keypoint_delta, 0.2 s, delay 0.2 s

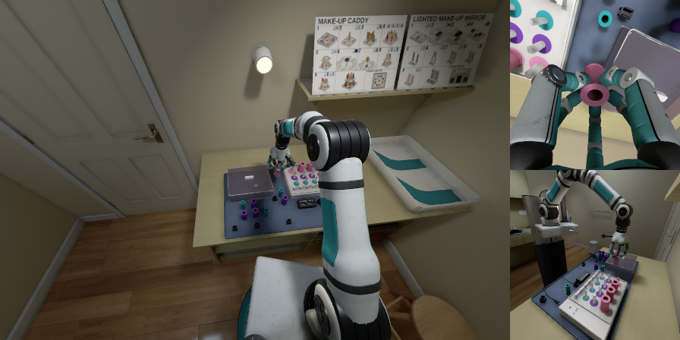R 127 695 618, 0 100 -1, -91 0 42, 31, tips 0 -23 146, 22 -7 147, 14 19 147, -14 19 147, -23 -8 146. Base. Camera 868, 0 76 65, 100 0 0

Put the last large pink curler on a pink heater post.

R579500553488501508517501499t500508496i486505493m492489494r509490494l512504494
